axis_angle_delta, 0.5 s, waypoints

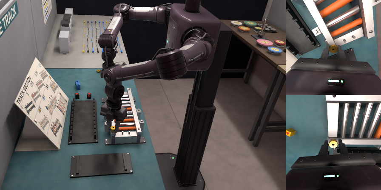R 439 -89 87, 0 0 -100, -10 100 0, 34. L 438 271 87, 0 0 -100, -86 51 0, 26. Base. Camera 533 1241 898, -19 -82 -53, -98 17 8

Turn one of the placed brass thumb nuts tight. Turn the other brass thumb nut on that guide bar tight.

right position: 0.0 0.0 0.0; rotation: 0.76 -0.57 -0.29 0.3; gripper: 3.3
left position: 0.0 0.1 0.0; rotation: 0.42 0.68 -0.60 0.4; gripper: 4.1
base: 0.0 0.0 0.0
